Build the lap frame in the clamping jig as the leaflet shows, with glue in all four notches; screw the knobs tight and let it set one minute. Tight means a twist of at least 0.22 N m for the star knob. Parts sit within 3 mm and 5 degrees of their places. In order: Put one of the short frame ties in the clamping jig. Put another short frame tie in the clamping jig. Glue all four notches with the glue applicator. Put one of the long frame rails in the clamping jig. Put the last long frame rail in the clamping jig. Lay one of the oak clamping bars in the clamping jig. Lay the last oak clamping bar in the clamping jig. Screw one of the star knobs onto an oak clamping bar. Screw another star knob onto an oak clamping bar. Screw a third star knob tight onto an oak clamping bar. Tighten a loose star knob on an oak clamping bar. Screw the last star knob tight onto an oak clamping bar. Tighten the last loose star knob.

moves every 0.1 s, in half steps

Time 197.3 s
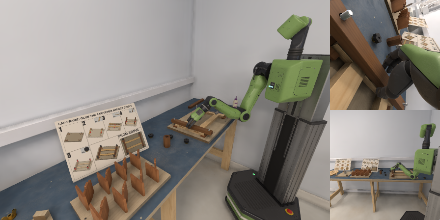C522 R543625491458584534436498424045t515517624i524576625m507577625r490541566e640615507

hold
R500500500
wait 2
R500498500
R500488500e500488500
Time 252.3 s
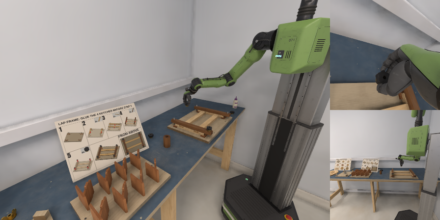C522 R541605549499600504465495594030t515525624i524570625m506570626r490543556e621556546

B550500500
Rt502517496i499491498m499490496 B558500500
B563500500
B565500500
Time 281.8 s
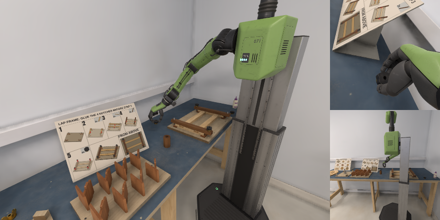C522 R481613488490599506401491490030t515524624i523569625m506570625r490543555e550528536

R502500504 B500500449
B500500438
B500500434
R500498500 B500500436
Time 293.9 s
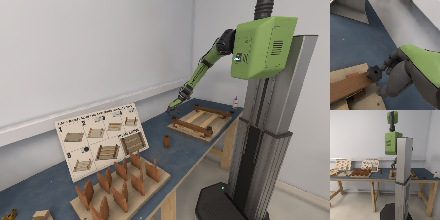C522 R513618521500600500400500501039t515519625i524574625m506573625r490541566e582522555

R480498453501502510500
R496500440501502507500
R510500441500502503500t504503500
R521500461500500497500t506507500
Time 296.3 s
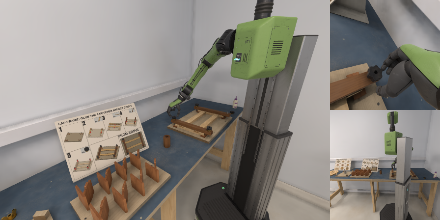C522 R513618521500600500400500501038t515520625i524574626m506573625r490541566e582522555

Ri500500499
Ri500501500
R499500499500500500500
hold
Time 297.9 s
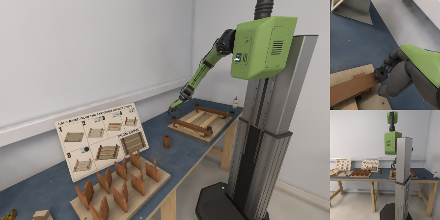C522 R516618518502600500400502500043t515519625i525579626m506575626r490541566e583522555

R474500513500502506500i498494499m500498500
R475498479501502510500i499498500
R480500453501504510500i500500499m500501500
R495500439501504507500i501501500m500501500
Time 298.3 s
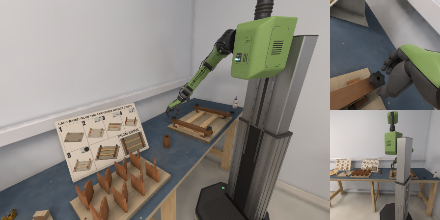C522 R511619517497600501400497502042t511517625i523573625m506573625r490541566e587529552

R509498439500502503500t504503500
R521500461500500497500t506507500
R529500490500498494500t502503500
R528500523499496493500
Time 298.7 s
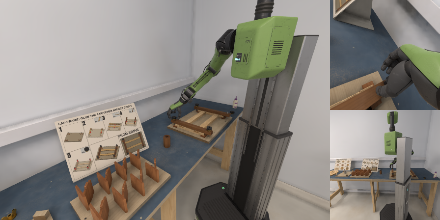C522 R514619508497600501400497502040t515520625i524574625m506574625r490541566e592535548

R520500547497496491500t499500500
R505502561500498492500
R491504561m499492498
R482504542500502500500t500499500i498495500m499492498
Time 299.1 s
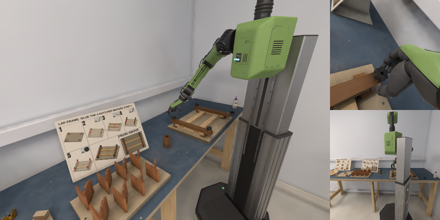C522 R516618518502600500400502499042t515520625i525579626m506575625r490541566e583522555

R474500513500502506500i498494500m500498500
R475498479501504510500i499499500m500501501
R480500453501504510500
R495500439501504507500m500501500
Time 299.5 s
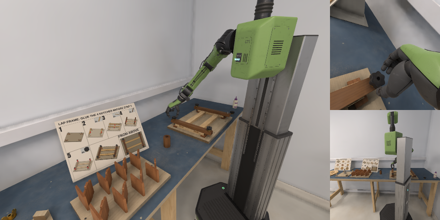C522 R511619517497600501400497502043t511516625i523574626m506574626r490541566e587529552

R510498441t504503500
R521500461500500497500t506507500
R529500490500496494500t502503500
R528500523499496493500t500501500
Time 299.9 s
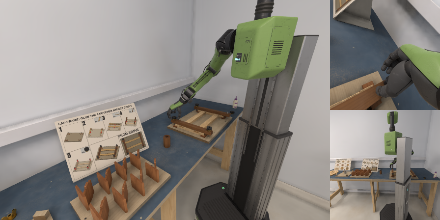C522 R515619509497600501400497502039t516520625i523574626m506574625r490541566e592535548

R520500547497496491500
R505502561500500492500
R493504556502498496500m499492499
R488504519501482501500m499492499
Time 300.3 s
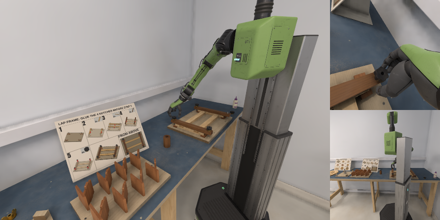C522 R516619518502600500400502499042t515520625i524579626m506575626r490541566e584522555

R489500477498464510500i499494500m500498500
R494498470500456511500i500496500m500501500
R498498483500456508500i500496499
R499500496500472506500i500500499
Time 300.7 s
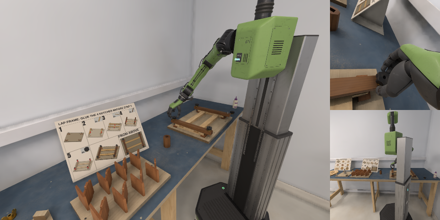C522 R514618515495600499405495471038t515520625i523572625m506574625r490541566e583522555

hold
R501500501500498500500
Ri500501501
hold
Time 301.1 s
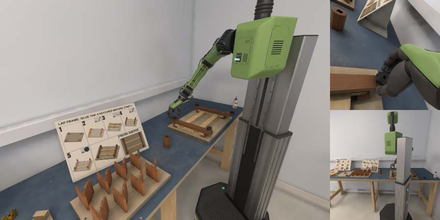C522 R514619515495600499406495466039t515520625i523574625m506575625r490541566e583521555

hold
hold
R497500500500520497500t500499500i500501500
R497502500499542496500
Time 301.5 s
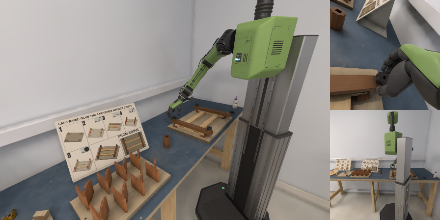C522 R514619515495600500404495471040t515520625i523574626m506575625r490541566e583522555

R499500499499550496500
R501500499502550496500
R499500499502550496500
R499500499500550497500
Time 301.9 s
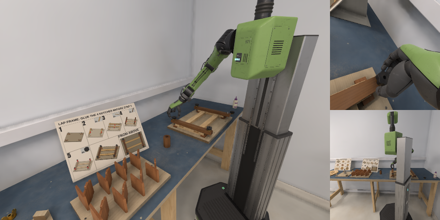C522 R514619515499600500400499508041t515519625i523575626m506575625r490541566e589530551

R499498499500550497500
R500500500500546497500
R499500499499528499500
hold
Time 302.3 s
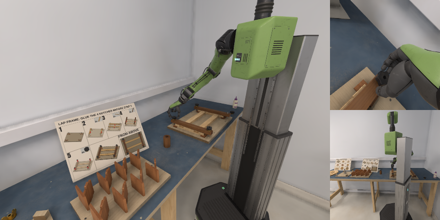C522 R514619515500600500407501537041t515519625i523575626m506575625r490541566e592539546

hold
hold
hold
Rt500505500i500494500m500495500
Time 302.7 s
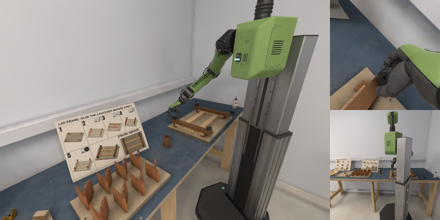C522 R514619515500600500407501538040t515519625i523575626m506574625r490541566e592539546

Rt500506500
Ri500493500m500495500
Rt500500499
Rt501515496i499491497m500493497r500500499
Rt503531489i498485495m499486494r500500497
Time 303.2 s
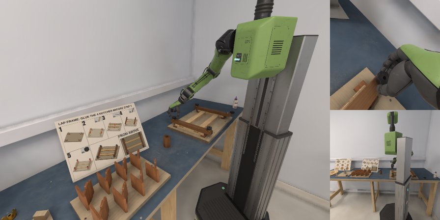C522 R514619515500600500407501537030t515523624i523569625m506569625r490541565e591539546

R501500499500502500500t504542482i498479492m499481491
R501498499500506500500m499482493r500500497
R500498500501512499500t505540483r500500497
R500498500500522497500m500481492
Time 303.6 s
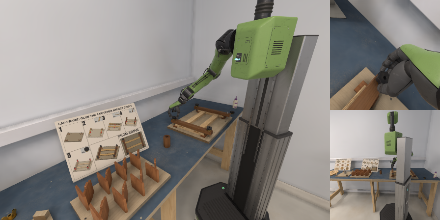C522 R514619514501600500410501543028t514525624i525567625m506569625r490541561e592541544

R501498501499530499500r500500497
R501498501499532499500
R501498501499530499500r500501497
R501498501499526499500
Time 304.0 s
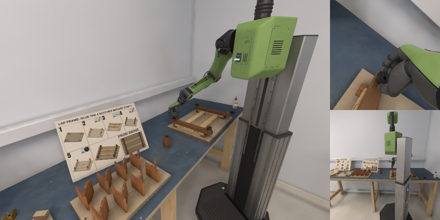C522 R514619515502600498422503562028t513525624i525567625m507569625r490541558e592546540

R501498501499524499500
R501498501500524497500t508540482r500501499
R503498500500522497500
hold
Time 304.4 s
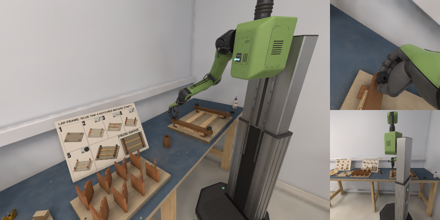C522 R514619515503600497432504573028t514525624i525567625m507569625r490542556e591550537

R503498500500504500500
hold
hold
R503498500500512500500
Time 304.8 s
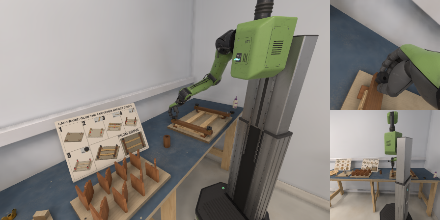C522 R514619515503600497433504574028t514525624i525567625m507569625r490542556e591550536

R503498500499524499500t508541482r500501499
R503498500499528499500
R503498500499528499500
R503498500499528499500
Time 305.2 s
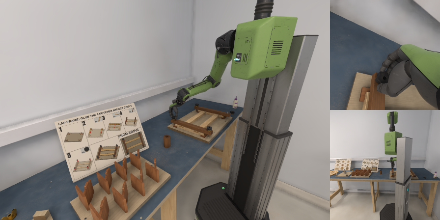C522 R514619515502600496447505585028t515525624i525567625m507568625r490543555e589554533

R503498500500526500500
R504498499500518500500
hold
Rt509541481
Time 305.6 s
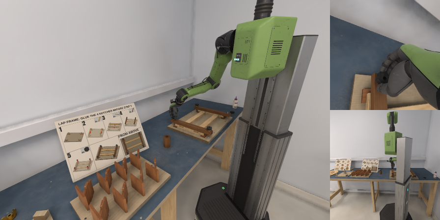C522 R514619515502600495458505591028t515525624i525567625m507568625r490543555e588556530

hold
R503498500500500500500
hold
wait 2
Rt507536486i496483495m498484494
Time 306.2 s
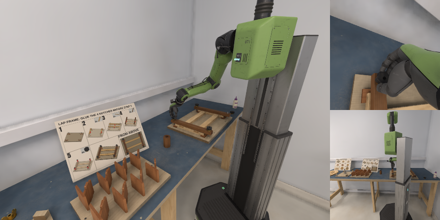C522 R514619515502600495458505590028t516525624i525567625m507568625r490543555e588556530

Rt503516496i498493498m499493498
Rt500499500i500501500m500501500
R504500499500500500500t500498500i501502500m501502500
R504500499500496500500t500498500i500503500m501503500
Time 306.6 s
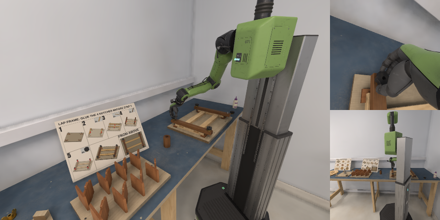C522 R514619515502600495457505590033t516522624i526569625m508571625r490543555e588556530

R501500499500488500500t500497500i500503500m500504500
R500500500501466501500t500493500i499507500m499507500r500498504
R500500497501440501500t500495500m499504500r500497506
R500500497503428503500t499498500i499503500m499501500r500498507
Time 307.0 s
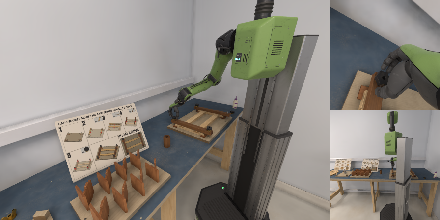C522 R514619515503600497432504573045t516516624i525576625m507576625r490541560e591551535

R501500499504426504500t499501500r500499506
R501500499503426506500
R503500497501426504500r500500503
R501500499501426504500t500501500
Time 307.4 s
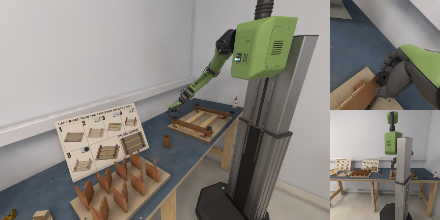C522 R514619515500600501404500527043t515517624i524576625m506576625r490540566e591538547

R501500499501430504500
R501498499500456503500
R500498500499484501500
hold
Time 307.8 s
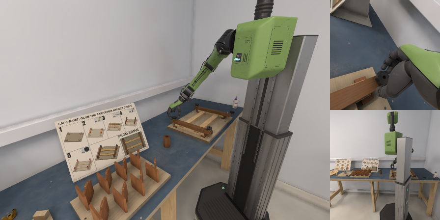C522 R514619515498600501400498500043t515518624i524576625m506576625r490540566e587528552

hold
Rt500504500i499496500m500496500
Rt500505500i499495500
Rt500505500i500495500m500496500
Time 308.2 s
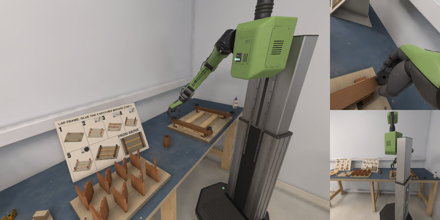C522 R514619515498600500400498500037t515521625i523573625m506573625r490540566e587528552

Rt500505500i500496500m500496500
Rt500504500i500496500m500496500
Rt500501500i500499500m499500500
Rt501516496i499493498m500493498r500500498
Rt503531489i498485496m500486495r500500497
Rt505540482i498480493m500481492r500500497
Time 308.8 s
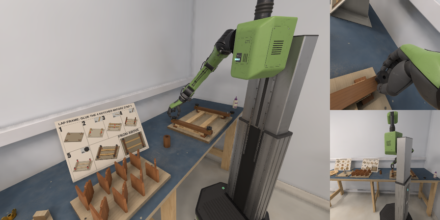C522 R514619515498600500400498501029t515526624i524570625m507570625r490540564e587528552

R499500499500506500500r500500497
R499500499500512500500t505536485i497480494r500500497
R500500497499522499500t504530489i497484496m499485495r500500497
R499500499499528499500t506534487i497482495m498483494r500500497
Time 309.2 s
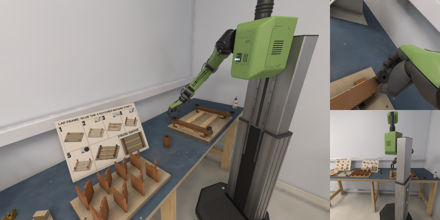C522 R514619515499600500401499512028t512526624i524569625m507570625r490540560e589530551

R499500499500532497500t508538484i497480494m498480492r500501497
R499500501500530497500t509540482i497480493m499479491r500501497
R500500503500528497500t510540482m499479491
R500500503500526497500r500501498
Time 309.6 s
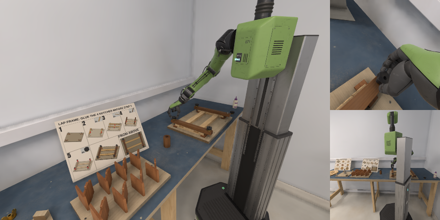C522 R514619514500600500404500530028t511526624i524567625m507570625r490541557e591537547

R500500503500524497500t512540482
R503500503499522499500
hold
R503500503501506499500
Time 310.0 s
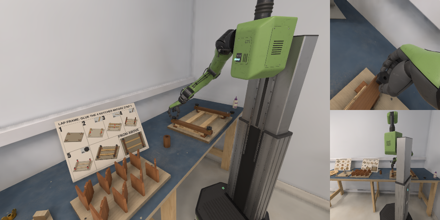C522 R514619514500600499409501542028t511526624i524567625m506570625r490542556e592540545

hold
Rt513541481r500501500
R503500503500504500500
R503500503499514499500
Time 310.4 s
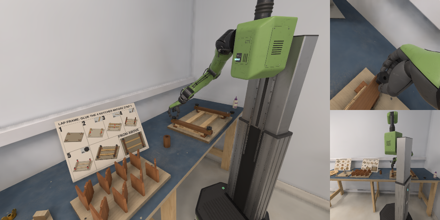C522 R514619514501600499410501543028t512526624i524567625m506570625r490543556e592541544

R503500503500526497500
R503500503500532497500
R503500503500534497500
R504500504499534499500t513541481
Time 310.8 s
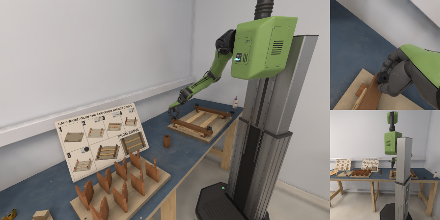C522 R514619514502600498420502560028t512526624i524567625m506570625r490543556e592546540

R504500504499534499500
R504500504500522497500
hold
hold
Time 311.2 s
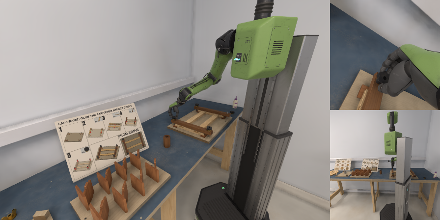C522 R514619514502600497429503570027t512526624i524567625m506569625r490543556e591549538

R504500504500514500500
R504500504499524499500
R503502503500528497500t514541481
R503502503500530497500
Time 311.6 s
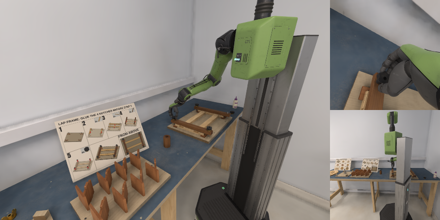C522 R513619514502600496440504580027t512526624i524566625m506569625r490543556e590552535

R504500504500530497500
R506500503499528499500
R506502503499520499500t515541480
hold
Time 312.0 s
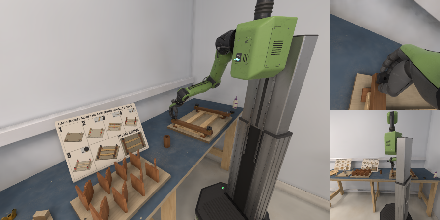C522 R513619514502600495451505587027t512526624i525566625m506569625r490543556e589555532

R506500503501506499500
hold
hold
R501500501500500500500t516542480
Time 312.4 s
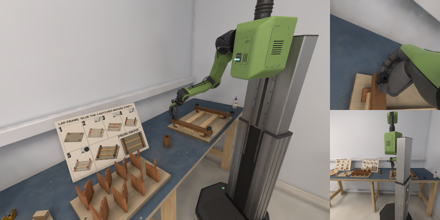C522 R513619514502600495452505587027t512526624i525566625m506569625r490543556e589555532

hold
hold
hold
R504500502t514537484i497484495m500482493
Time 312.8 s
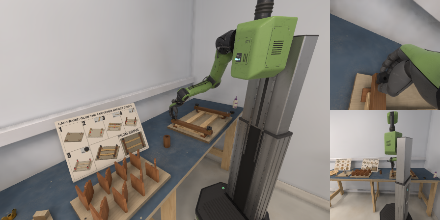C522 R513619514502600495451505587027t513526624i525566625m506569625r490543556e589555532

R506502503501504499500t507516496i498493498m500492497
Rt500499500i500501500m499500500
R506502503501502499500t500498500i499502500m499502500
R504502502500498500500t500498500i499503500m500503500
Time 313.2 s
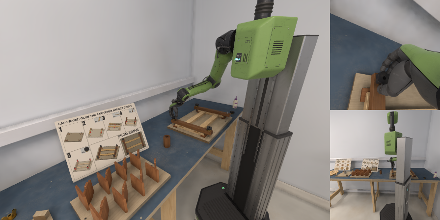C522 R514619515502600496451505587032t513523624i525569625m505571625r490543556e589555532

R503500500500490500500t500497500i500503500m500504500
R503500500501466501500t501492499i500507500m500506500r500498504
R501500499503442503500t501494500i499508500m500503500r500499505
R501500499503428503500t501497500i499504500r500499505
